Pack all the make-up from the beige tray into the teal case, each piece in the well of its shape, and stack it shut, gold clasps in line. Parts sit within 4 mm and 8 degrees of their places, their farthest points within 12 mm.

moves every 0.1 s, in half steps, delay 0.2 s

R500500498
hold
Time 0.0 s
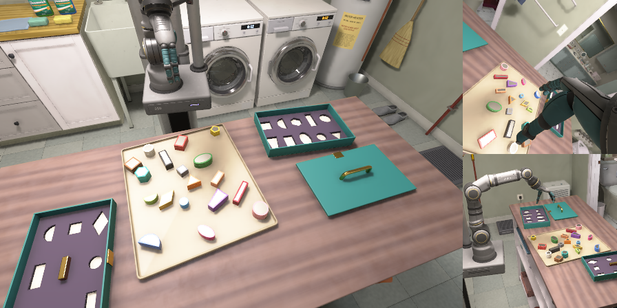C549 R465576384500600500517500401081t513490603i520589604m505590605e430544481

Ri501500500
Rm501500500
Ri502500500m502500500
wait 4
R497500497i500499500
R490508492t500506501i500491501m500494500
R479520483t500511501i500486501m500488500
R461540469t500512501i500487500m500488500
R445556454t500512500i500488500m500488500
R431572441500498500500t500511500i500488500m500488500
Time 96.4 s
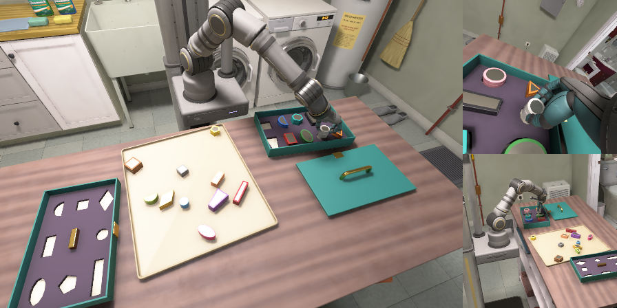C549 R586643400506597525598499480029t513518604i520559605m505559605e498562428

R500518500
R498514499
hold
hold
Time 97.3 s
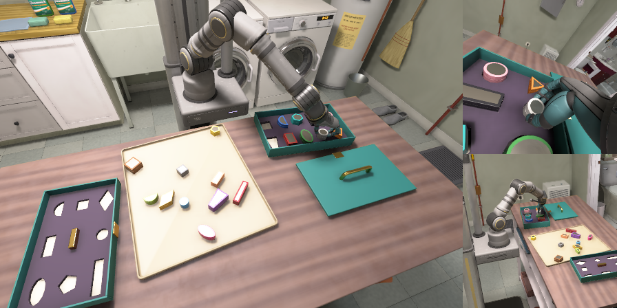C549 R586646400507597525598499480029t513518604i520559606m505560605e499563427

Rt500498500i500502500m500502500
Rt500498500i500502500m500502500
Rt500496500i500504500m500504500
Rt500497500
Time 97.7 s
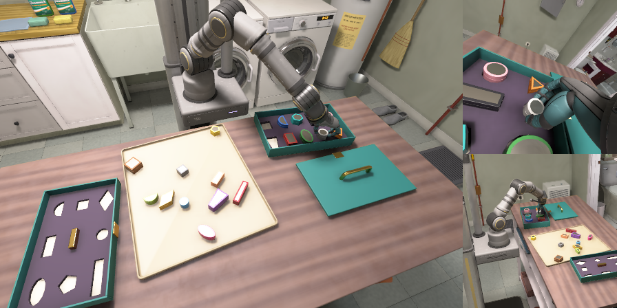C549 R586646400507597525598499480033t513516605i521561606m505562606e499563427

Rt500499500i500503500
R498496500
R498484500i499501500
R495472497t500501500i499498500m500499500
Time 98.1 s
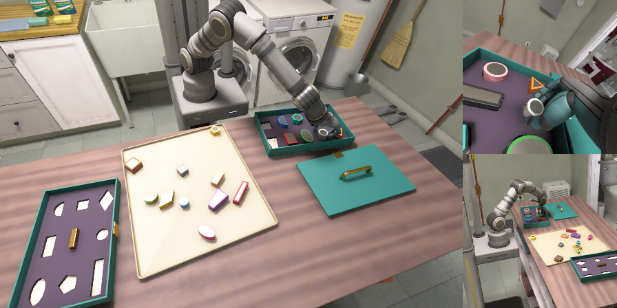C549 R586646400507597525598499480040t513513605i521565606m505565606e498563427

R483460488t500506499i499496499m500497499
R465454474498502500500t500502500i500498500m500498500
R439458456495506503500t500504500i500498500m500498500
R416464439489510505500t500499500i501500500
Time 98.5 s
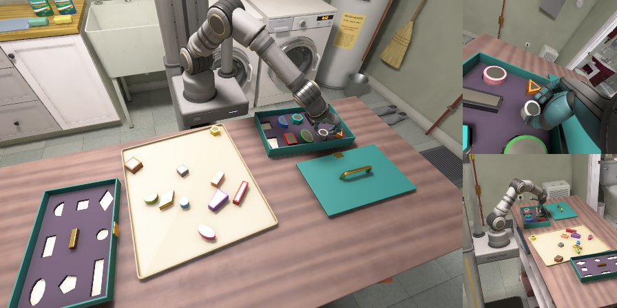C549 R583640398507597524598499479034t513516604i520563605m505563605e496561428

R399474426485514508500
R389480421485516508500i500501500
R387486419486516510500m500501500
R387492419486516510500
